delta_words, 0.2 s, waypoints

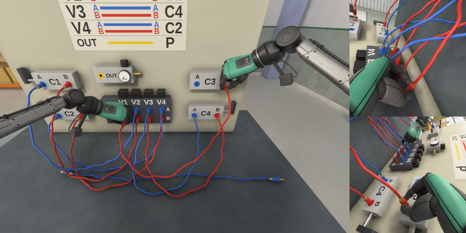R 195 211 526, 1 81 59, -100 1 1, 2, tips 15 36 124, 17 59 126, 7 45 63, -10 43 55, -22 42 50. L -223 377 527, -1 81 59, -100 0 -2, 3, tips 14 -34 124, 17 -57 126, 6 -45 62, -11 -43 55, -22 -42 50. Base. Head 0 28. Camera 496, 0 55 84, 100 0 0

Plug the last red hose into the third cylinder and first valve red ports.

R up 2 away 6 tipnear 3 cw 1 close 1t502516495i502484494m500500500r500500500l500500500 L right 1 up 3 away 4 tipnear 2 ccw 2 close 3t503483494i502516494m500500500r500500500l501500500
